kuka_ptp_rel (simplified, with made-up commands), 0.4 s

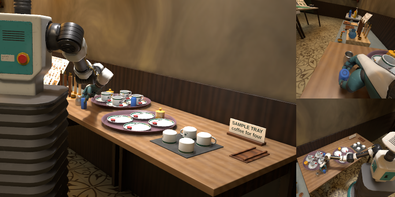R joints 52 2 44 40 -71 -23, 647 -111 855, -20 41 -89, 90 44 0, 30, tips 15 23 124, 24 68 125, 6 68 125, -10 40 64, -21 39 58. Torso joints 369. Base. Camera -1299 -515 1320, 98 1 -22, 2 -100 5

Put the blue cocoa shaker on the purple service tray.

PTP_REL {A1 -0.99, A2 0.02, A3 9.07, A4 -1.40, A5 -6.20, A6 5.33}
GRIP(15.1)
SET_thumb({thumb_x 0.3, thumb_y -1.4, thumb_z 0.5})
SET_ring({ring_x 0.1, ring_y -0.1, ring_z -2.7})
SET_little({little_x 0.2, little_y 0.9, little_z -2.7})
